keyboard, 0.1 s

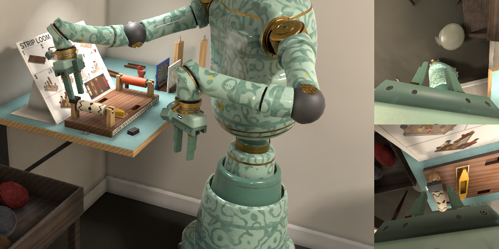R -330 624 1615, 23 97 -9, 36 0 93, 49. L 36 617 1217, 0 100 0, -62 0 78, 43. Base. Camera 741, 3 40 91, 100 -7 0

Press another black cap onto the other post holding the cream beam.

R> d21 r4 s3 i1 j2
